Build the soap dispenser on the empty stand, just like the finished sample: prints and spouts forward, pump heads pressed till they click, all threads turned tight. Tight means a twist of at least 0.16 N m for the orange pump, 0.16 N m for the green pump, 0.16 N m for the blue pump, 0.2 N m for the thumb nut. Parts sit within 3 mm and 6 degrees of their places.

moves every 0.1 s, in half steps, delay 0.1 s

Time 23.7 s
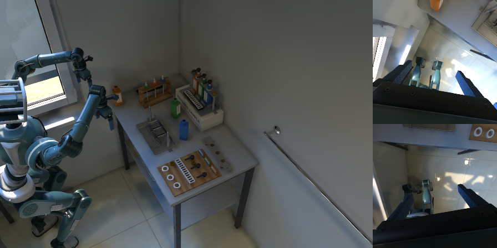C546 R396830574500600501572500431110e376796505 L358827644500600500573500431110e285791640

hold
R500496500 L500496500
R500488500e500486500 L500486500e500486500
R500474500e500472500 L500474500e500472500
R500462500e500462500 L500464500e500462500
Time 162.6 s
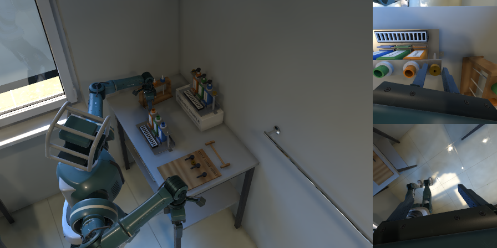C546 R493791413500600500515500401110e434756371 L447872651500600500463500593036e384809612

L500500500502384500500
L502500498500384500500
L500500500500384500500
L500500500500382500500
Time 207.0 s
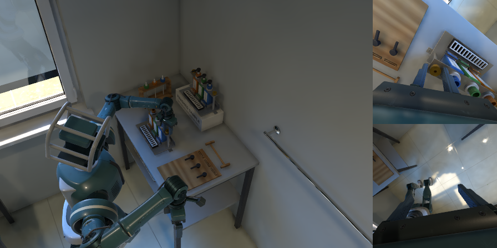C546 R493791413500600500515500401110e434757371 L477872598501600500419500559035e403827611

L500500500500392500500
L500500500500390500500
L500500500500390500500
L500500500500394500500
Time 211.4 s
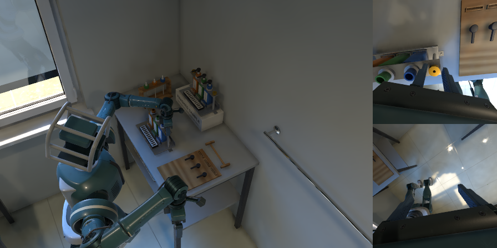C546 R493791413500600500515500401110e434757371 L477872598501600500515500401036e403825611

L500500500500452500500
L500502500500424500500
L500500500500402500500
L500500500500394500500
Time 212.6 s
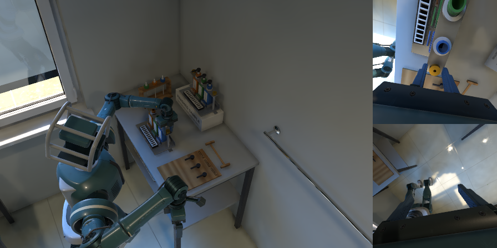C546 R493791413500600500515500401110e434757371 L477872598501600501579499561036e403826611

L500500500500390500500
L500500500500390500500
L500500500500392500500
L500500500500392498500
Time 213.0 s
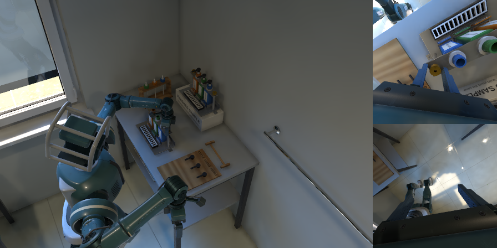C546 R493791413500600500515500401110e434757371 L477872598500600500509500600036e403827611

L500500500500392498500
L500500500500390500500
L500500500500390500500
L500500500500390500500
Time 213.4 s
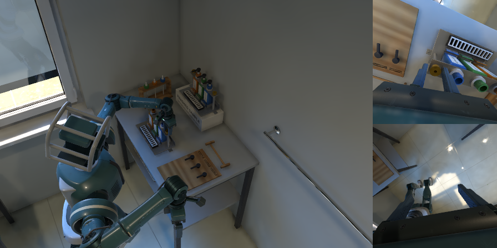C546 R493791413500600500515500401110e434757371 L477872598501600500433500575036e403827611

L500500500500390500500
L500500500500390500500e500496502
L500500500500390500500
L500500502500390500500
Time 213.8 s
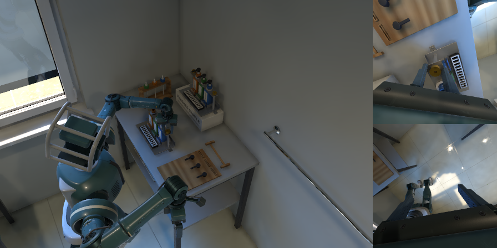C546 R493791413500600500515500401110e434757371 L477872598501600501400501501036e403827611

L500500500500394500500
L500500500500414500500
L500500500500438500478
L500500500500466500500
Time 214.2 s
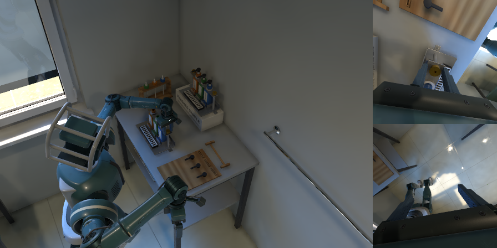C546 R493791413500600500515500401110e434757371 L477872598501600501423501437036e403828610

hold
hold
hold
hold
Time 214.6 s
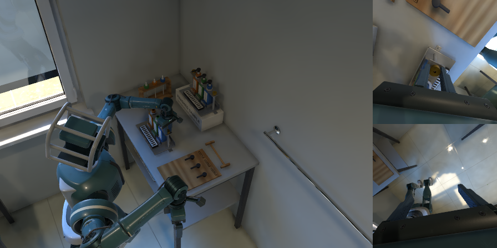C546 R493791413500600500515500401110e434757371 L477872598500600501429501429025e403828610

L500500500500522500500
L500500500500550500500
L500500500500578500500
L500500500500598500500
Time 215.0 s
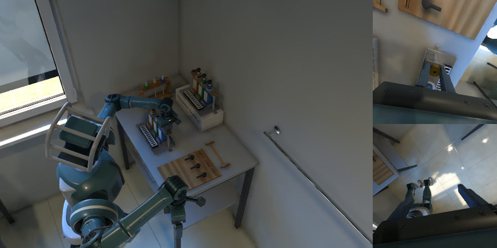C546 R493791413500600500515500401110e434757371 L477872598500600500414501450024e403828610

L500500502500606500500
L502500502500608500500
L502500502500610500500
L502500502500610500500
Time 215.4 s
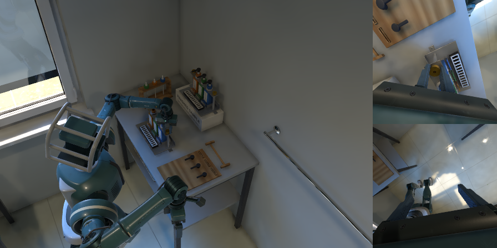C546 R493791413500600501515500401110e434757371 L477872598501600500407501536024e403827611

L502500502500610500500
L504500502500610500500
L504500502500610500500
L504500500500610500500
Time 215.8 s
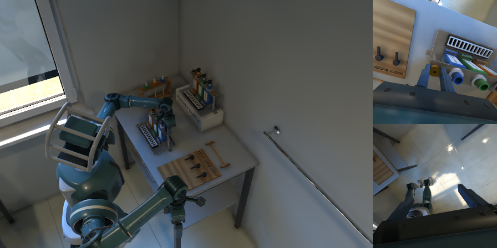C546 R493791413501600500515500401110e434757371 L476872598500600500463500593024e403826611

L504500500500610500500
L504500500500608500500
L504500500500610500500
L504500498500610498500
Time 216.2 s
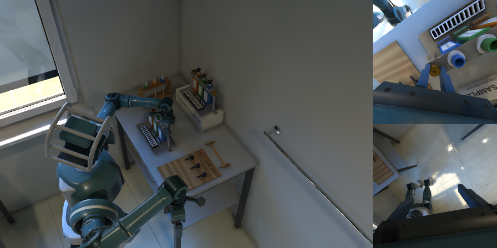C546 R493791413500600500515500401110e434757371 L476872598500600500543500590024e403826611

L504500498500610498500
L504500498500610500500
L504500498500610500500
L504500496500610500500
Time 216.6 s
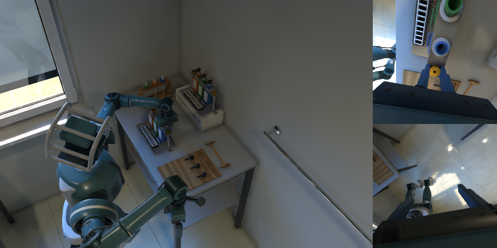C546 R493791413500600500515500401110e434757371 L477873598500600501592500540024e403826611

L504500496500610500500
L502500496498610500500
L502502496498610500500
L502502496498610500500
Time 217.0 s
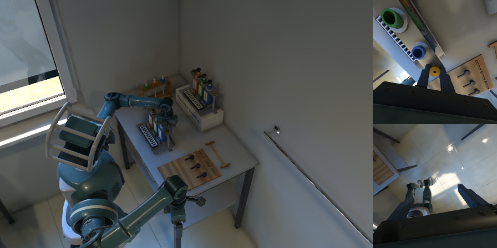C546 R493791413500600500515500401110e434757371 L477873598501600501591500459024e403825611

L502502496500610500500
L500502496500606502500
L500502498500588502500
L500500498500564502511
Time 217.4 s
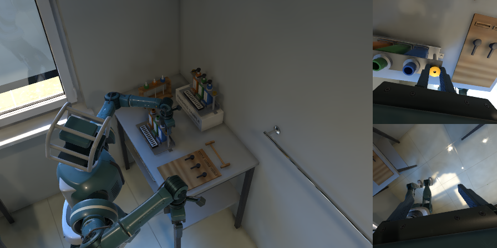C546 R493791413500600500515500401110e434757371 L477873598501600501529500404024e403825611

L500500498500534502500
hold
hold
L500500500500496500500
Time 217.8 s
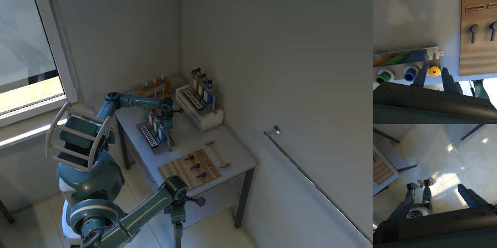C546 R493791413500600500515500401110e434757371 L477873598500600501514500401035e403825611

L500500500500476500500
L500500500500452500500
L500502500500422500500
L500502500500398498500
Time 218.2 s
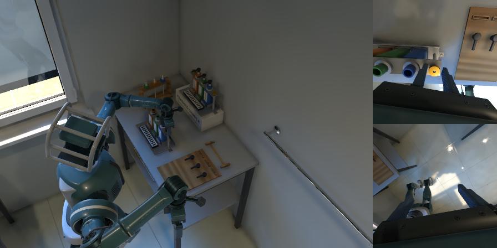C546 R493791413500600500515500401110e434757371 L477873598500600500547500412035e403825611

L500500500500390498500
L500498500500388500500
L500500500500386500500
L500500500500386500500
